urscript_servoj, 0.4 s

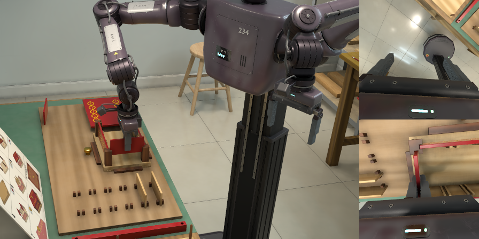R joints 76 60 -103 117 -70 -17 -4, 360 -235 98, -1 0 -100, -51 -86 0, 5. L joints 7 136 5 122 -72 44 129, 361 363 425, 0 0 -100, 0 -100 0, 110. Torso joints 841. Base. Camera 1466 938 1103, -67 -57 -48, -67 74 6
servoj([1.3321, 1.0439, -1.8050, 2.0488, -1.2274, -0.3027, -0.0721]) # right
rq_move(243) # right
servoj([0.1135, 2.3701, 0.0940, 2.1275, -1.2487, 0.7740, 2.2508]) # left
rq_move(0) # left
set_torso([0.841])
set_base([0.000, 0.000, 0.0000])

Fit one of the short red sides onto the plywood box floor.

servoj([1.3011, 1.0116, -1.8701, 1.9843, -1.1310, -0.3357, -0.1188]) # right
rq_move(255) # right
servoj([0.1149, 2.3724, 0.0949, 2.1257, -1.2507, 0.7777, 2.2485]) # left
set_torso([0.840])
set_base([0.000, 0.000, -0.0002])
